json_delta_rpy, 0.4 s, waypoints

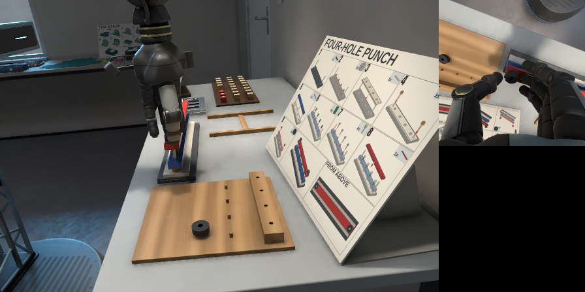R 621 -153 120, 0 0 -100, -36 93 0, 38, tips 0 -32 176, 30 28 178, 0 30 179, -30 29 178. Base. Camera 768 -801 360, -7 91 -40, 100 4 -8

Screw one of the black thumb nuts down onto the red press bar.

{"arm": {"position": {"x": 0.0, "y": -0.4, "z": -3.4}, "rotation": {"roll": 0.0, "pitch": 0.1, "yaw": 13.9}, "thumb": {"thumb_x": 0.0, "thumb_y": 0.4, "thumb_z": -0.1}, "index": {"index_x": 0.0, "index_y": -0.2, "index_z": 0.3}, "middle": {"middle_x": 0.0, "middle_y": -0.1, "middle_z": 0.1}, "ring": {"ring_x": 0.0, "ring_y": -0.6, "ring_z": 0.3}}}
